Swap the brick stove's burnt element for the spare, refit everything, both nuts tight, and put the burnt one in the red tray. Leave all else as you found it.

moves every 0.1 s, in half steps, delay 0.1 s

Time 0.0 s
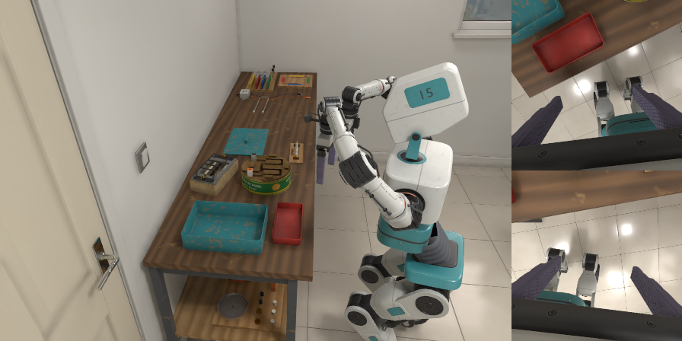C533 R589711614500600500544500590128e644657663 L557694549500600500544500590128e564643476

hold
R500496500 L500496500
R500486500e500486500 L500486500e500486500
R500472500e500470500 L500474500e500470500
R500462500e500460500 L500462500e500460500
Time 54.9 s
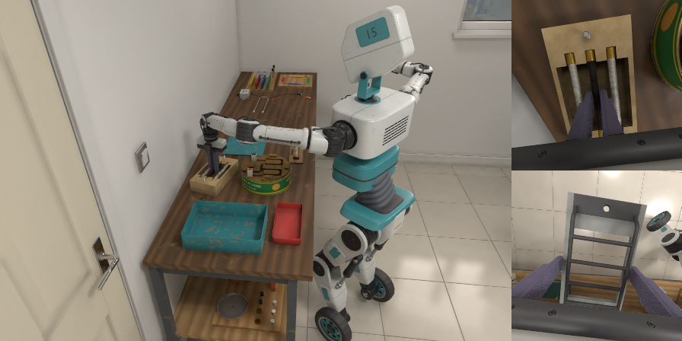C533 R642716755500600500478500402120e695657703 L442742632500600500592500460013e485659572

L500482500
L500464500e503476497
L499446498
L503436495500502500500
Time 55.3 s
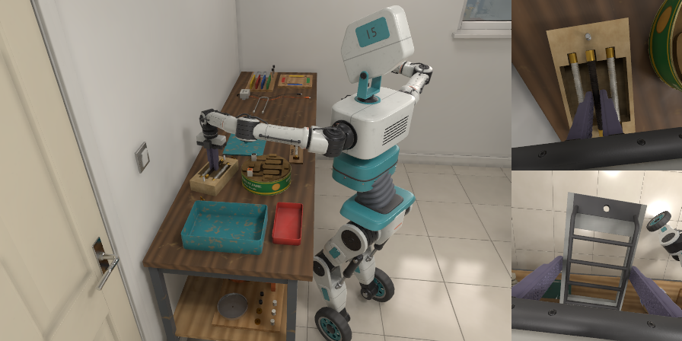C533 R642716755500600500478500402120e695657703 L442737632500600500592501460013e486657572

L510432478500514500500
L519438454499528498500
L532462427499544498500
L541488410500556500500e504492390
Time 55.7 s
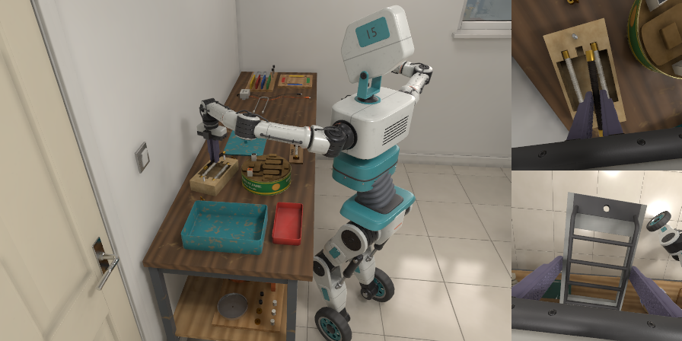C533 R642717755500600500478500402120e695657703 L445723625499600500585501447013e486650564

L544498403500560500500e511504386
L545500401499562498500e519518390
L547502400499562496500e526526394
L547508400498562499500e532532400
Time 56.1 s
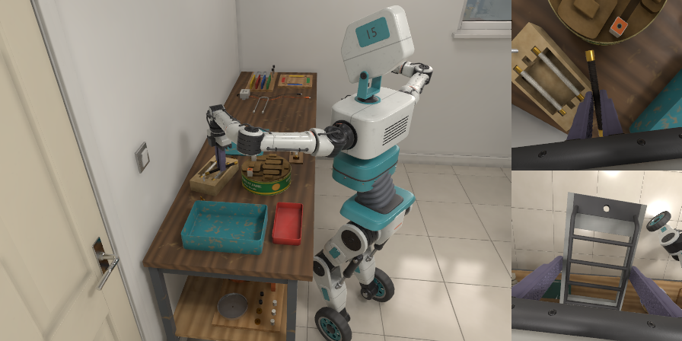C533 R642717755500600500478500402120e695657703 L455722604499600501551501414013e488651538

L541528408498556499500
L535554422499548498500
L521580452499530498500
L509592481499512498500
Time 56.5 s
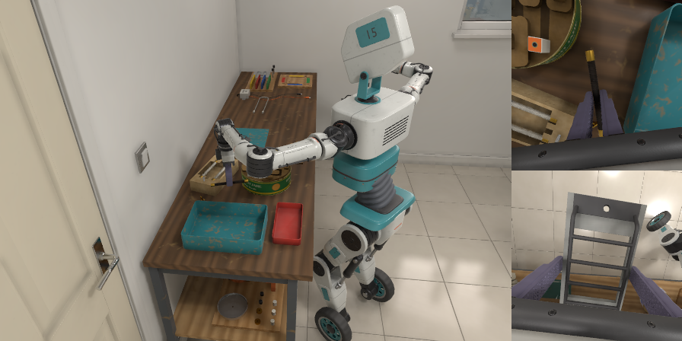C533 R642716755500600500478500402120e695658703 L463731585499600501514501401013e496661518

L503582495
L499562498
L498542499501500502500
L500528500
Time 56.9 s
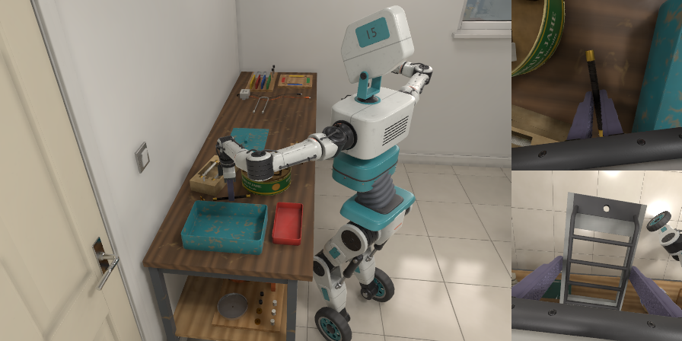C533 R642716755500600500478500402120e695658703 L464747584500600500511500401013e496664518

L500524500
L500522500500500500511
hold
L500502500
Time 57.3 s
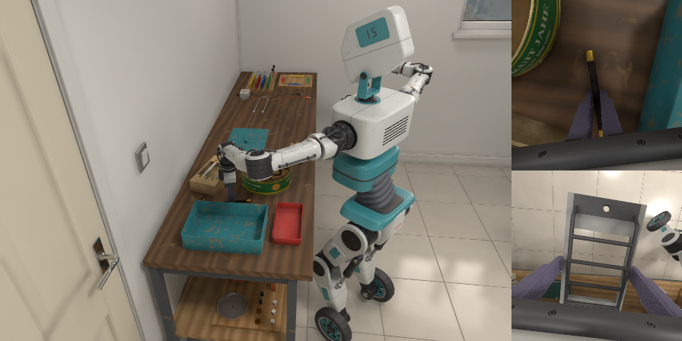C533 R642716755500600500478500402120e695658703 L464752584500600500511500401013e495664519

hold
hold
hold
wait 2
L500478500
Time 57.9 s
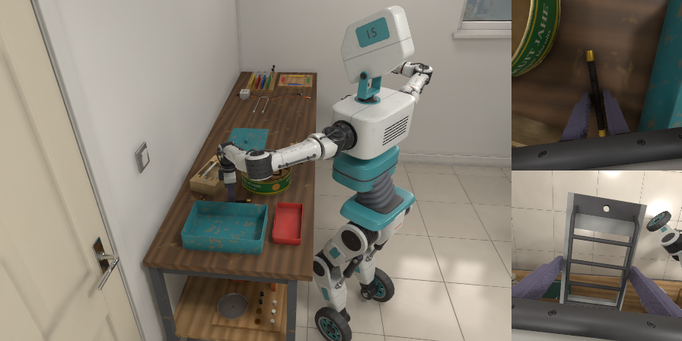C533 R642716755500600500478500402120e695658703 L464752584500600500511500401024e495664519

L499454498
L499426498
L501406502
L509400510500496500500
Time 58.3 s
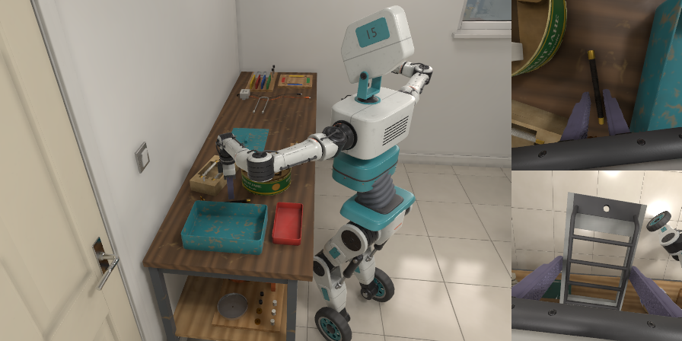C533 R642716755500600500478500402120e695658703 L464740584500600501511501401024e496664517

L519408521500490500500
L537434545499482498500
L552462568498474499500
L562484579498470499500
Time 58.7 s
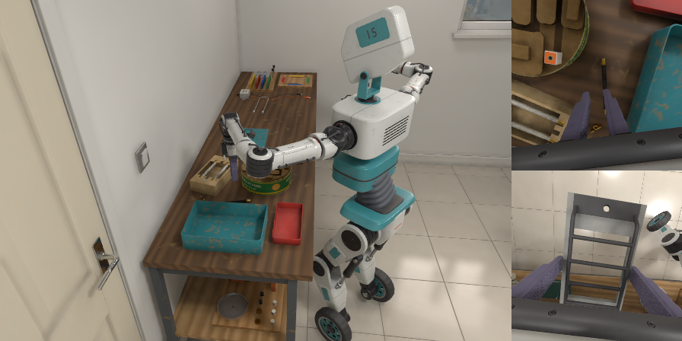C533 R642716755500600500478500402120e695658703 L470722592500600501522501402024e495661519

L565498583500468500500e475464562
L565500583502468499500
L565500583502468499500
L566502584501468498500
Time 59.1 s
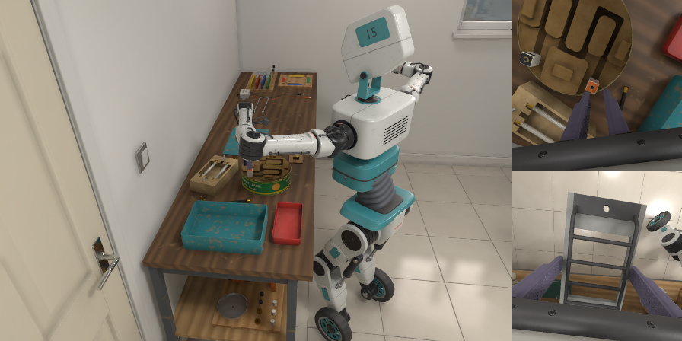C533 R642716755500600500478500402120e695657703 L484721610499600500544500410024e490653533

L564500585502468499500e487470588
L565500583502468499500e494468590
L564498581502468499500e501472592
L563500581501468498500
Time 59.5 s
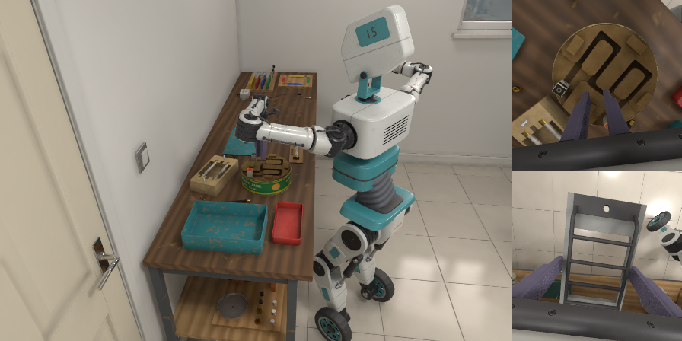C533 R642716755500600500478500402120e695657703 L499721629499600500565500424024e487646553

L563500583502468499500
L565498583502468499500
L566498584502468499500e525486595
L563500583502470499500e533484594
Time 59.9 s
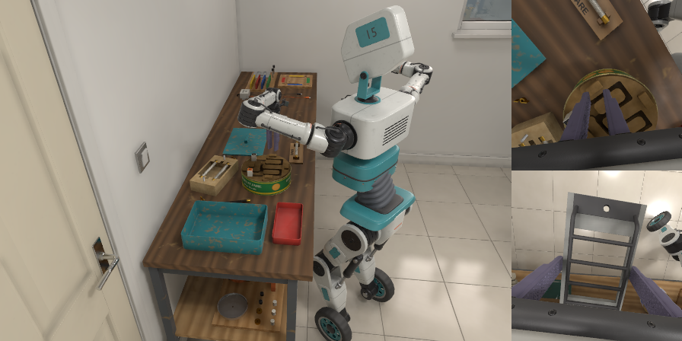C533 R642716755500600500478500402120e695657703 L513721648500600500582500442024e489643574

L565500583502470499500e541488594
L565500583502468499500
L563500583502468499500
L563500581502468499500
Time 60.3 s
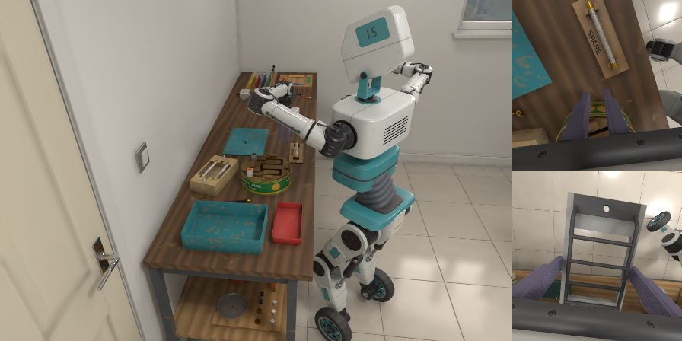C533 R642717755500600500478500402120e695657703 L528721666500600500593500463024e498640596

L562504579502470499500e561504577
L555526569502474499500e556514567
L542548554502480499500e544530555
L522552531502488499500
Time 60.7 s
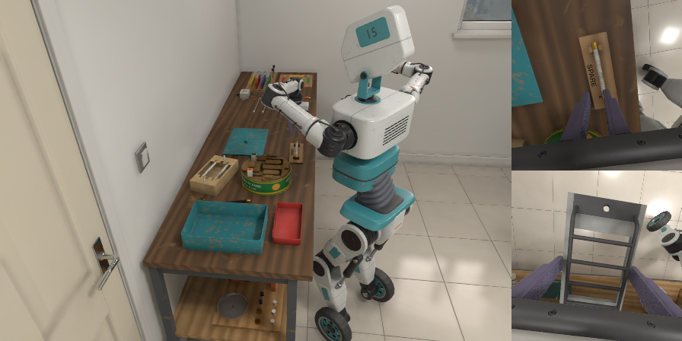C533 R642716755500600500478500402120e695657703 L541725683500600500599500484024e511643613

L508542512
L501524502
hold
hold
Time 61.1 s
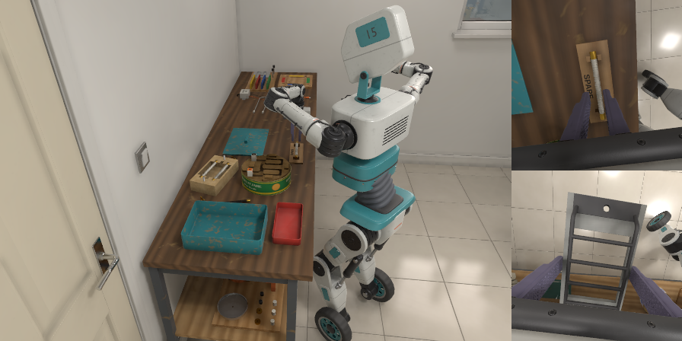C533 R642716755500600500478500402120e695657703 L543733686500600500599500488024e514648618

hold
L501514498
L503532497
L504546499498500501500
L502550499
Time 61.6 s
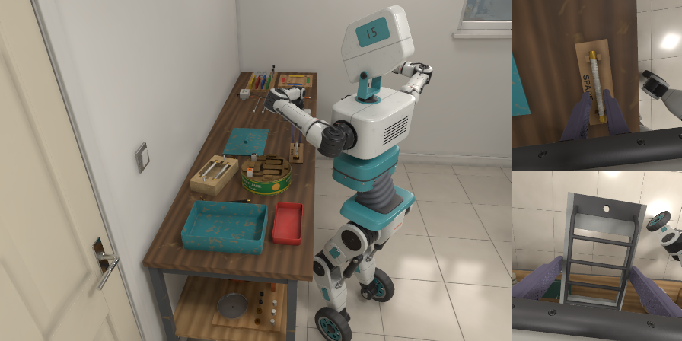C533 R642716755500600500478500402120e695657703 L543736686500600500599500488024e514650618

L502540499e504514505
L499526498
L498518501
L500518500
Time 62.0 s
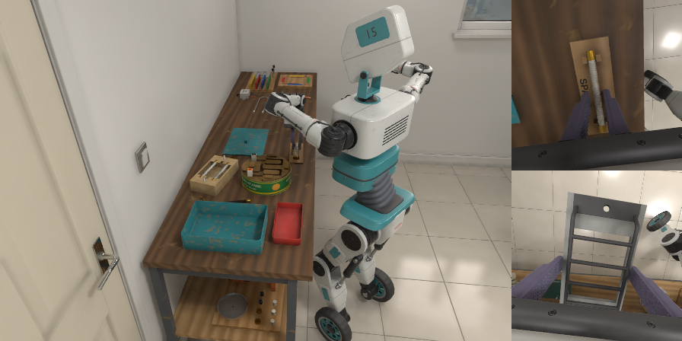C533 R642716755500600500478500402120e695657703 L544745686500600500599500488024e515654620

L500510500
hold
hold
L500500500500500500493
hold
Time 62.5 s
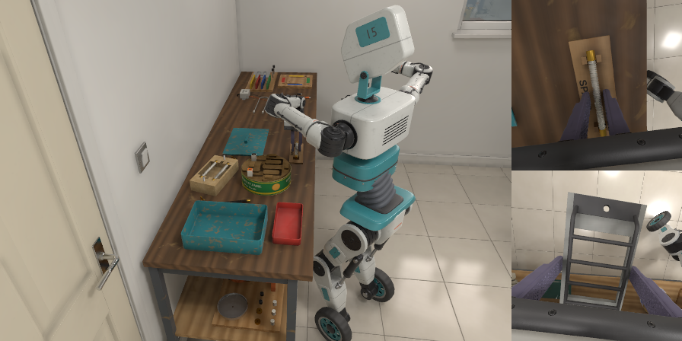C533 R642716755500600500478500402120e695657703 L544747686500600500599500488024e515656620

hold
hold
L499500498500500500493
hold
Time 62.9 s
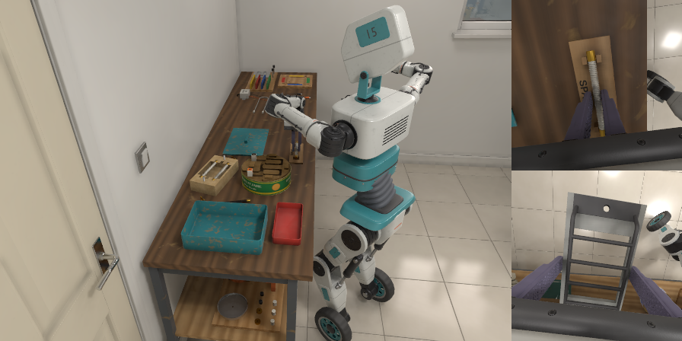C533 R642716755500600500478500402120e695657703 L544747686500600500599500488013e515656621

L500500500501500502495
hold
L500500500502500499495
hold
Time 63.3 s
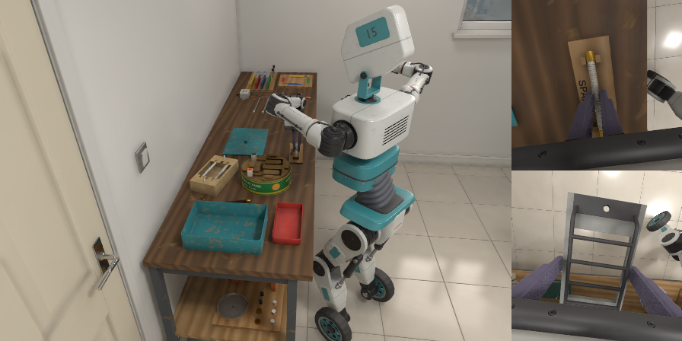C533 R642716755500600500478500402120e695657703 L544747686499600500599501488013e515656621

hold
L500500500500500500500
hold
L500492500
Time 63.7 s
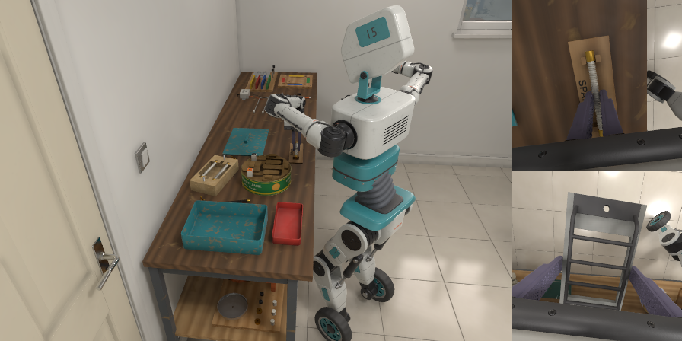C533 R642716755500600500478500402120e695657703 L544747686500600500599500488013e515656620

L500476500
L499454498
L499436498
L497420497e498456486
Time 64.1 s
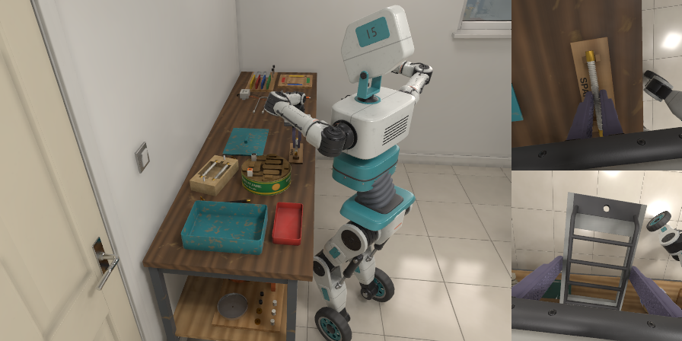C533 R642716755500600500478500402120e695657703 L544740686500600500599500488013e515653619

L489408493e499446482
L469416482500502500500
L440440468500506500500
L418468458499508498500
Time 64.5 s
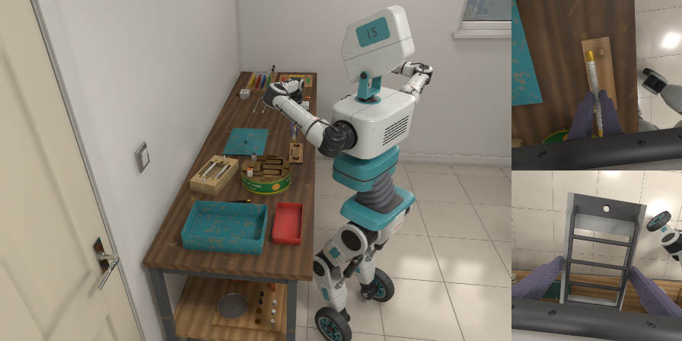C533 R642717755500600500478500402120e695657703 L539722683499600501599501487013e513643615

L410488452498506501500
L409498450498506501500e455498441
L408500451498508501500e458500440
L408500451500508500500e461504441
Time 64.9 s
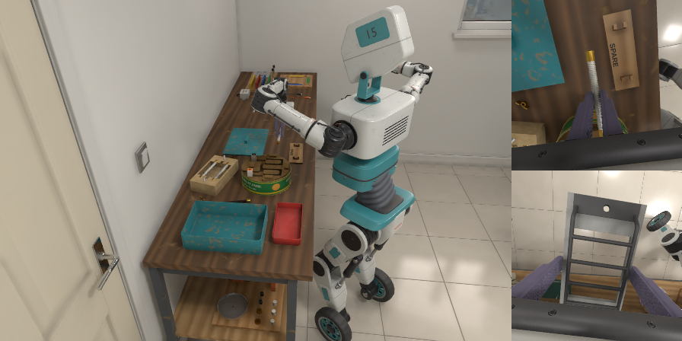C533 R642716755500600500478500402120e695657703 L519719672500600500598500481013e501641602

L407500449500508500500e465506442
L408500451498508501500e472504444
L408500451498508501500
L408498451501506502500
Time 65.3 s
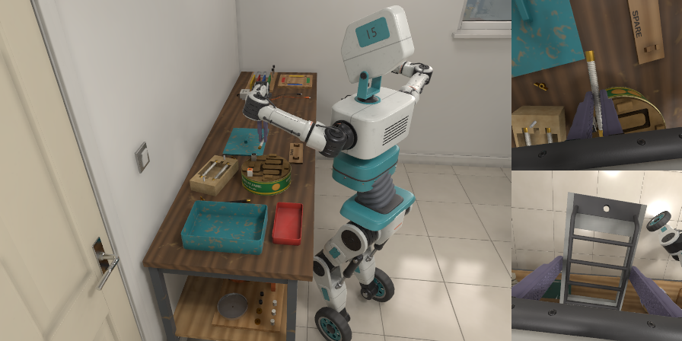C533 R642716755500600500478500402120e695657703 L498720661500600500597500475013e494643588

L408500451501506502500
L409500450500508500500
L409498450500508500500e488508466
L408498451501508502500e492502467
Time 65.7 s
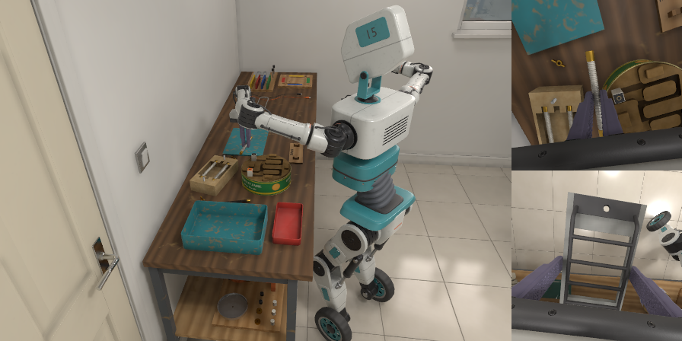C533 R642716755500600500478500402120e695657703 L477720650501600500595500469013e489646577

L408498453501506502500
L408500453499506502500
L408500451498508501500
L414508453500508500500
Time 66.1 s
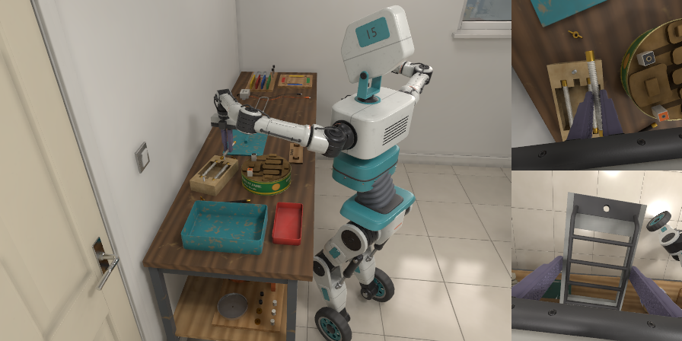C533 R642716755500600500478500402120e695657703 L457719640500600500593500464013e487648571

L425524460501506502500
L445536471501504502500e497516503
L473538485
L491530497
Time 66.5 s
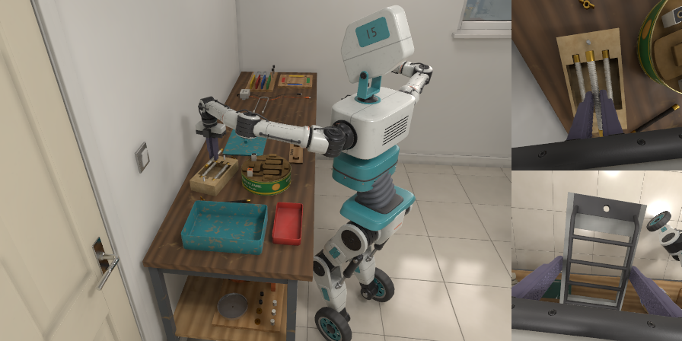C533 R642716755500600500478500402120e695657703 L442725632500600500592500461013e486653571

L498514501
hold
hold
hold
L502516499
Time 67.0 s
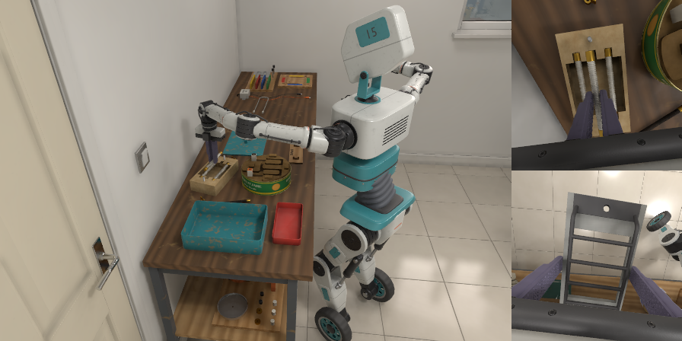C533 R642716755500600500478500402120e695657703 L442728632500600500592500460013e486654571

L504534499
L502542499500502500500
L500538500
L500528500
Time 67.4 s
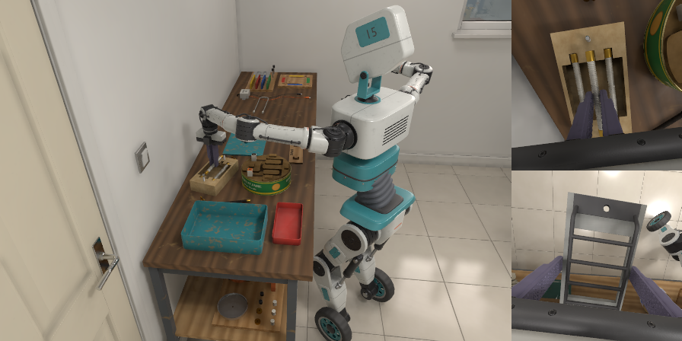C533 R642716755500600500478500402120e695657703 L442734632500600500592500460013e485657571

L500518500
L500514500
L500514500
L500514500
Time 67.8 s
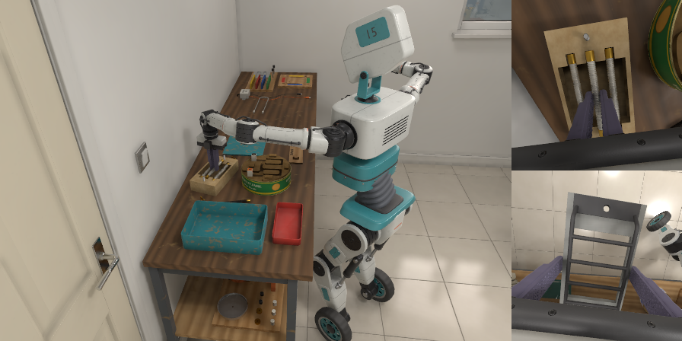C533 R642716755500600500478500402120e695657703 L442739632500600500591500460013e485660571

L500514500
L499508498
hold
hold
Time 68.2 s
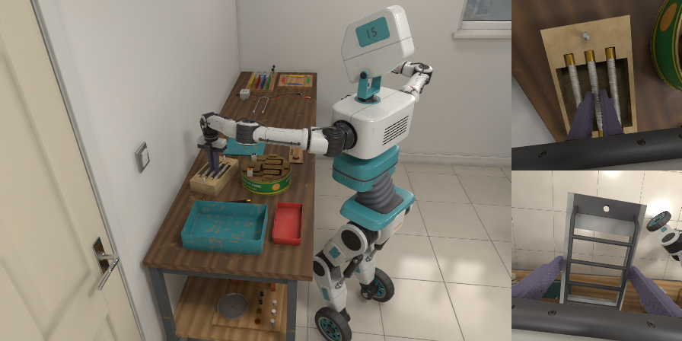C533 R642716755500600500478500402120e695657703 L442742632500600500591500460013e485661572

hold
hold
L500502500
hold
hold
L499502498500500500510
L499502498500500500508
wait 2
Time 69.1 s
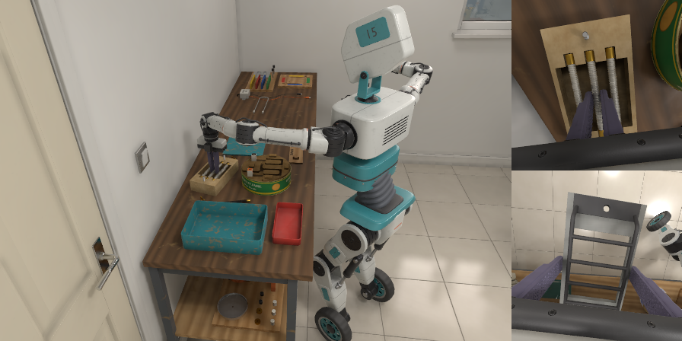C533 R642716755500600500478500402120e695657703 L442742632500600500592500460022e485661572

L500500500
hold
L500490500
L500474500
L500452500e502472499
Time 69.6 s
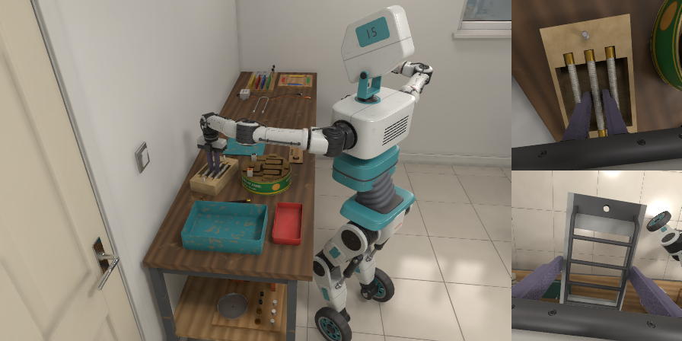C533 R642716755500600500478500402120e695657703 L442742632500600500592500460021e485661571

L500430500
L500418500
L500420500
L499434498
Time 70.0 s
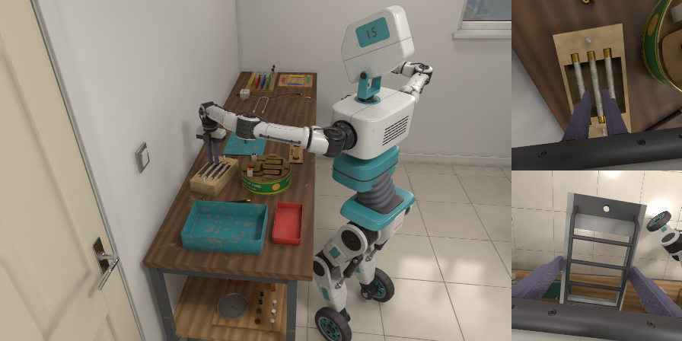C533 R642716755500600500478500402120e695657703 L442727632500600500592501460021e486654571

L502452499
L502472499
hold
hold
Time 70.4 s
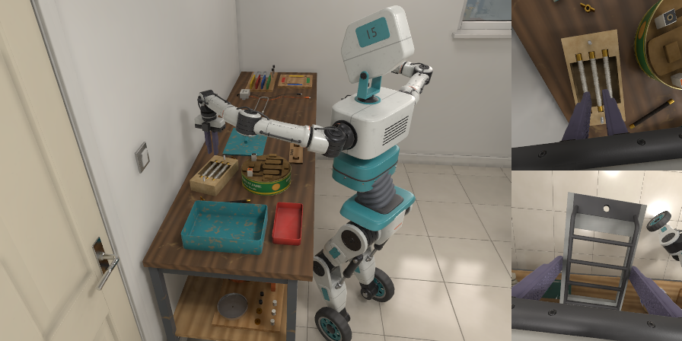C533 R642716755500600500478500402120e695657703 L442716632500600500592500460021e487650571

hold
B500500502
B500500508
B500500516
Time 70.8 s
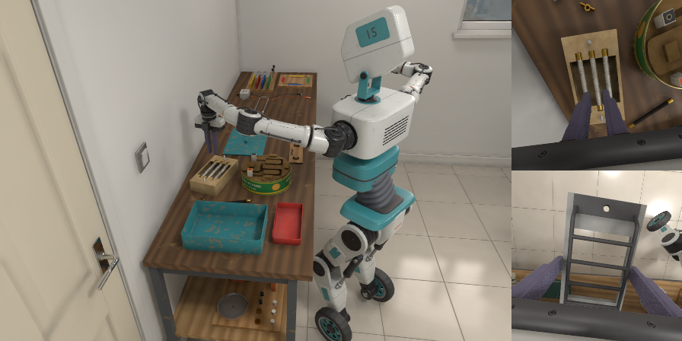C533 R641716755500600500479500402120e695657703 L442716631500600500592500460021e487650571

L498500499 B500500524
R498496499 L497500497 B500500532
B500500540
R498496499 B500500547
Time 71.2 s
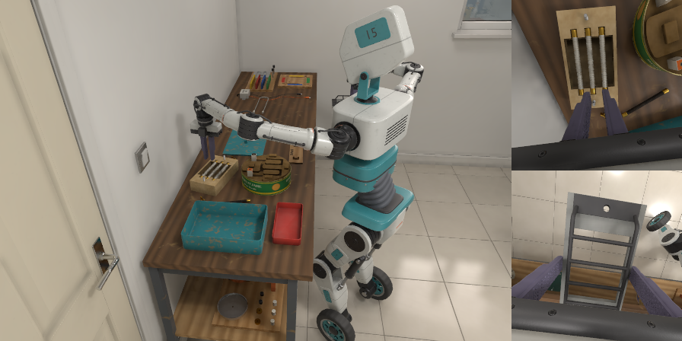C533 R627717757500600500487500401120e687657709 L439716616500600500595500468021e488650562

L501500498 B500500553
B500500559
L499500498 B500500564
R498496499 L499500498 B500500569
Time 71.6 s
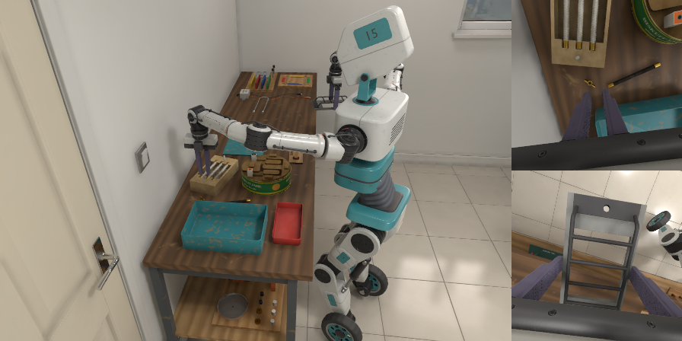C533 R598717757500600500504500400120e666657719 L437716585500600500599500485021e495650541

B500500573
L499500498500498500500 B500500576
B500500578
B500500579
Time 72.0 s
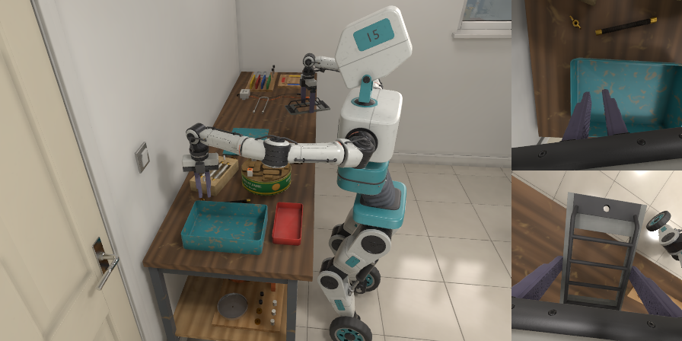C533 R560717748500600500527500404120e636657727 L443716545500600500600500509021e509650515

B500500580
L502500499 B500500580
B500500579
B500500577
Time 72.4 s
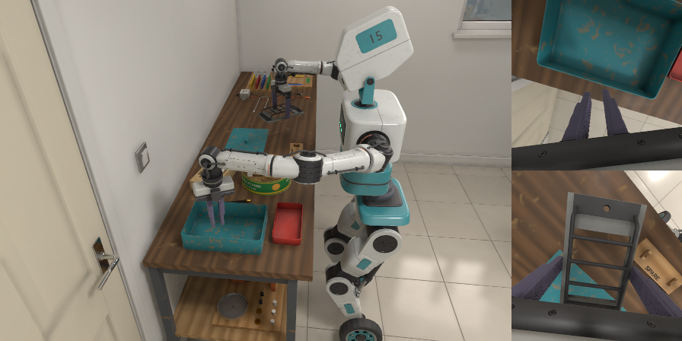C533 R522717730500600500550500413120e601657728 L460716504500600500594500533021e531650491

B500500573
B500500570
B500500565
B500500560
